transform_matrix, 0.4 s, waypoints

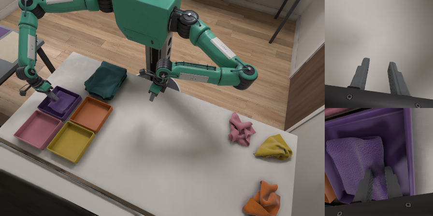R 621 -356 38, 0 39 -92, 0 -92 -39, 22. L 442 218 183, 18 -18 -97, -98 -3 -17, 33. Base. Camera 959 462 1049, -47 -17 -86, -40 91 4
right matrix: 1.000 -0.003 0.005 0.621 -0.005 -0.922 0.387 -0.356 0.003 -0.387 -0.922 0.038; gripper: 0.022
left matrix: -0.006 -0.984 0.176 0.442 -0.984 -0.026 -0.178 0.218 0.180 -0.175 -0.968 0.183; gripper: 0.033
base: 0.000 0.000 0.000

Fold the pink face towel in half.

right matrix: 1.000 -0.012 0.002 0.620 -0.012 -0.987 0.158 -0.347 0.001 -0.158 -0.987 0.104
left matrix: -0.007 -0.984 0.177 0.442 -0.984 -0.025 -0.178 0.219 0.180 -0.175 -0.968 0.183
